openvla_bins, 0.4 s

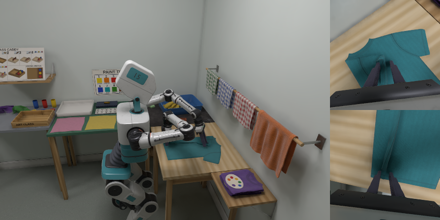R 11 253 1764, -5 83 55, 17 55 -82, 30. L 311 260 1758, 31 90 32, -32 41 -85, 36. Base. Camera 1024, 2 -90 -44

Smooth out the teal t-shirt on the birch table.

131 137 111 104 130 124 59 121 138 109 128 128 128 72 128 128 128
